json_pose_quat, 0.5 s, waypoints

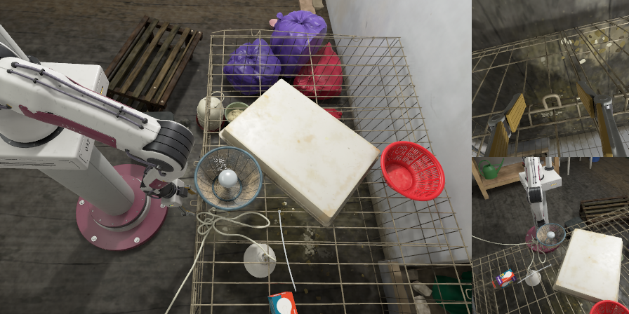R 399 -82 388, 40 -1 -91, 2 100 0, 84. Camera 494 -389 1510, 8 43 -90, 100 -1 8
{"arm": {"position": [0.399, -0.082, 0.388], "rotation": [0.207, 0.011, 0.978, -0.003], "gripper": 0.084}}

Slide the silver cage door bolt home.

{"arm": {"position": [0.378, -0.082, 0.424]}}
